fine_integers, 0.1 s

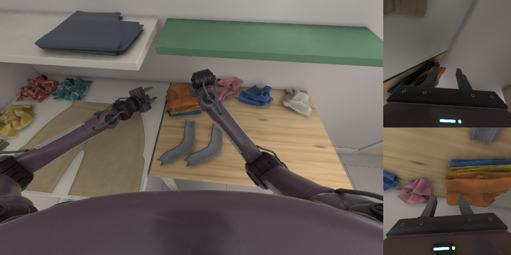R 636 -49 116, 55 -6 -83, -14 98 -16, 50. L 667 206 87, 85 -38 -37, 49 32 81, 45. Base. Head 0 58. Camera 125 2 621, 53 0 -85, 0 -100 0
63617,-4944,11602,-2387,25534,-1509,5009,66712,20603,8667,13286,14542,4158,4464,0,0,0,-14,10130

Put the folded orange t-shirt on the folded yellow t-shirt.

63323,-6344,11618,-2682,25512,-1676,5009,66895,20800,8383,11959,15930,3880,4464,-1,2,0,-16,10130
